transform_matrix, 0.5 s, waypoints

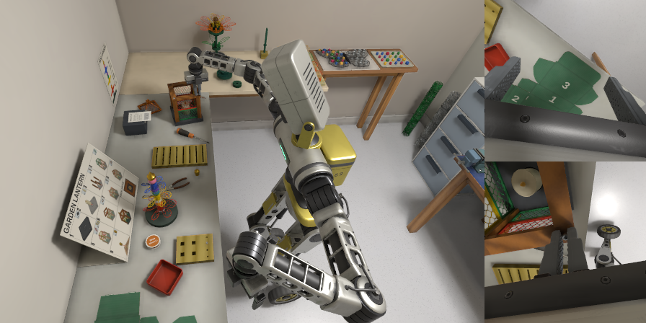R 355 -646 988, 0 0 -100, -99 -17 0, 8. L 335 396 1140, 0 0 -100, -33 94 0, 110. Base. Camera 431 640 1925, -17 -63 -76, -98 20 5
right matrix: 0.171 -0.985 0.001 0.355 -0.985 -0.171 0.003 -0.646 -0.003 -0.001 -1.000 0.988; gripper: 0.008
left matrix: -0.943 -0.333 0.005 0.335 -0.333 0.943 -0.003 0.396 -0.003 -0.004 -1.000 1.140; gripper: 0.110
base: 0.000 0.000 0.000

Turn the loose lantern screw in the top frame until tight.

right matrix: -0.808 -0.589 0.002 0.355 -0.589 0.808 0.000 -0.645 -0.002 -0.001 -1.000 0.989
left matrix: -0.946 -0.324 0.000 0.334 -0.324 0.946 0.005 0.397 -0.001 0.005 -1.000 1.140
base: 0.000 0.000 0.001
